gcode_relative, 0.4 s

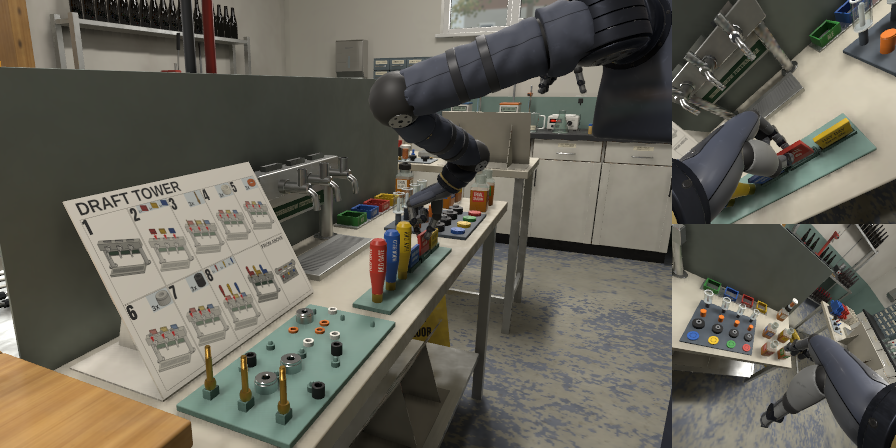R 420 -379 1226, 0 0 -100, 100 0 0, 96, tips 15 -12 123, 21 106 124, 4 106 125, -13 107 122, -28 104 102. L 468 137 893, 1 1 -100, -93 -37 -1, 0, tips 15 -39 124, 16 -56 125, 7 -44 64, -10 -41 57, -22 -41 52. Base. Camera -282 1059 1233, 73 -63 -26, -65 -76 0

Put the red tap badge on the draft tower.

T2 G91 G1 X1.7 Y1.6 Z52.9 A-0.4 B-0.4 C0.0 S0.0
T2 M100 (ring) 0.1 -1.6 -1.5
